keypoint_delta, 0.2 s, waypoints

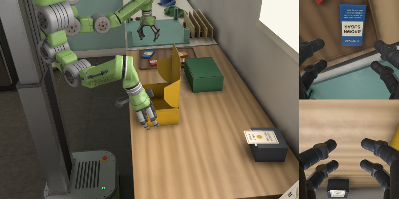R -19 711 938, 34 94 3, -9 0 100, 35, tips 18 -25 146, 18 26 147, -18 25 146, -18 -26 147. L -29 725 1820, 4 99 10, -93 0 37, 72, tips 18 44 147, 18 -44 147, -18 -43 147, -18 44 147. Base. Camera 1711, -2 55 84, 100 3 0

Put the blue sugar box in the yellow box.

R500500500501500496500500505t500500500i500500500m500501501r500500500 L498516502504501498496501501t500500500i500500500m500500500r500500500 B500500500
